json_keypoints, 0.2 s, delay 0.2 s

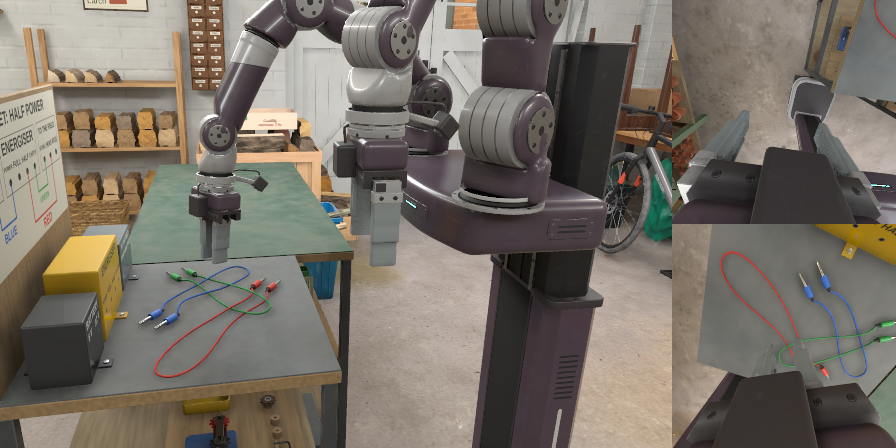R 481 -75 145, 7 6 -100, 56 -83 -1, 28. L 277 309 303, 0 0 -100, 0 -100 0, 94. Base. Camera 427 898 517, -17 -94 -31, -98 17 2
{"right": {"points": [472.8, -82.5, 264.9, 467.5, -55.3, 145.7, 494.5, -95.1, 145.1]}, "left": {"points": [276.9, 308.7, 422.7, 276.8, 251.6, 302.8, 276.8, 365.6, 302.6]}, "base": [0.0, 0.0, 0.000]}

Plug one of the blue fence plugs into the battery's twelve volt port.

{"right": {"points": [508.7, -109.9, 222.9, 507.7, -73.0, 106.2, 543.8, -104.8, 105.8]}, "left": {"points": [277.0, 308.8, 422.6, 276.8, 251.6, 302.7, 276.8, 365.6, 302.5]}, "base": [-0.1, 0.0, 0.000]}
